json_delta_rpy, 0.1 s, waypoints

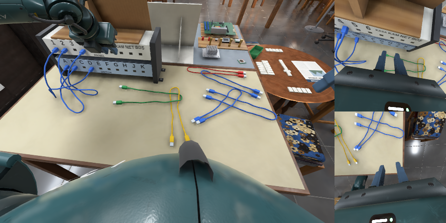R 377 -296 262, 17 4 -99, 18 -98 -1, 31. L 543 271 204, 59 1 -80, 2 -100 0, 23. Base. Head 8 52. Camera 104 10 466, 61 9 -79, 14 -99 0

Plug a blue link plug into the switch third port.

{"right": {"position": {"x": 0.0, "y": 1.0, "z": 0.0}, "rotation": {"roll": -0.1, "pitch": -0.7, "yaw": 0.0}}, "left": {"position": {"x": -0.5, "y": 0.3, "z": 0.3}, "rotation": {"roll": -0.2, "pitch": -0.3, "yaw": -0.2}}, "base": {"forward": -1.5, "left": -38.7, "turn_left": 0.0}, "head": {"pan": -0.2, "tilt": -0.3}}
